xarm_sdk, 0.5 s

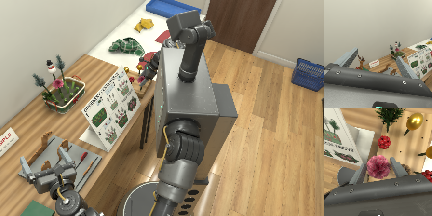R 168 -576 135, 47 1 -88, 3 -100 0, 68. L 513 246 513, 57 -82 -7, -79 -53 -30, 110. Base. Camera 262 736 1295, -13 -68 -72, -99 5 14
right.set_servo_cartesian([168.5, -575.7, 135.2, 179.9, -27.9, 2.0])
right.set_gripper_position(524)
left.set_servo_cartesian([512.5, 245.6, 513.2, -102.9, -71.9, -132.7])
left.set_gripper_position(850)
base.move(0.0, 0.0, 0.0)

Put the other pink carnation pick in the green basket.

right.set_servo_cartesian([167.7, -576.3, 135.1, 179.9, -27.9, 1.9])
right.set_gripper_position(377)
left.set_servo_cartesian([512.7, 245.6, 513.2, -102.9, -71.9, -132.7])
